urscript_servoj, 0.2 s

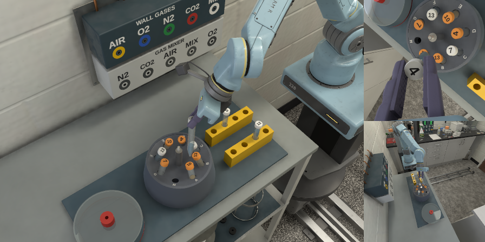R joints 15 31 34 91 140 -48 104, 688 34 255, 55 -16 -82, -65 -70 -29, 19. Torso joints 530. Base. Camera 1033 479 966, -35 -50 -79, -82 58 -1
servoj([0.2675, 0.5454, 0.5896, 1.5797, 2.4413, -0.8293, 1.8178])
rq_move(187)
set_torso([0.530])
set_base([0.000, 0.000, 0.0000])

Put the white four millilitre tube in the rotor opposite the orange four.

servoj([0.2302, 0.6340, 0.5444, 1.4974, 2.3902, -0.7760, 1.8450])
rq_move(253)
